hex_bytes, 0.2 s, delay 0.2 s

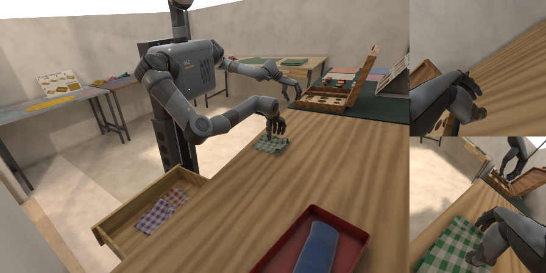R 297 525 931, -1 100 -1, 66 1 75, 60, tips 17 9 124, 27 85 125, 6 85 124, -16 85 121. L 464 416 1145, 18 98 -11, -87 21 44, 28, tips 17 -25 124, 26 -69 125, 6 -69 125, -15 -69 121. Base. Camera 1379, -5 47 88, 99 11 0

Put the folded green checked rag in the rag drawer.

7FD80A81C800800800611800800800800800800800800800800800800800800800800800800B55800800800800800800800800800800800800800800800
